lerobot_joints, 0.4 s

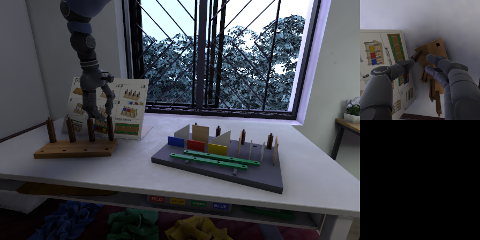R joints 105 27 -116 114 -68 -6 -4, 723 -81 155, 19 -2 -98, -98 2 -19, 26, tips 0 -25 176, 15 24 178, -15 24 178. Torso joints 727. Base. Camera 147 -626 367, 89 34 -31, 36 -93 1
{"j1.pos": 105.0, "j2.pos": 26.9, "j3.pos": -115.8, "j4.pos": 113.7, "j5.pos": -67.6, "j6.pos": -6.4, "j7.pos": -3.9, "grip.pos": 17, "thumb_x.pos": 0.0, "thumb_y.pos": -24.5, "thumb_z.pos": 175.7, "index_x.pos": 15.2, "index_y.pos": 24.4, "index_z.pos": 178.2, "middle_x.pos": -15.2, "middle_y.pos": 23.9, "middle_z.pos": 178.1, "t1.pos": 726.9, "forward.pos": 0.0, "left.pos": 0.0, "turn_left.pos": 0.0}

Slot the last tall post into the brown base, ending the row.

{"j1.pos": 104.0, "j2.pos": 26.8, "j3.pos": -116.2, "j4.pos": 113.0, "j5.pos": -67.1, "j6.pos": -7.0, "j7.pos": -4.5, "grip.pos": 18, "thumb_x.pos": 0.0, "thumb_y.pos": -26.5, "thumb_z.pos": 177.6, "index_x.pos": 15.2, "index_y.pos": 24.6, "index_z.pos": 178.2, "middle_x.pos": -15.2, "middle_y.pos": 24.3, "middle_z.pos": 178.2, "t1.pos": 726.3, "forward.pos": 0.0, "left.pos": 0.0, "turn_left.pos": 0.0}
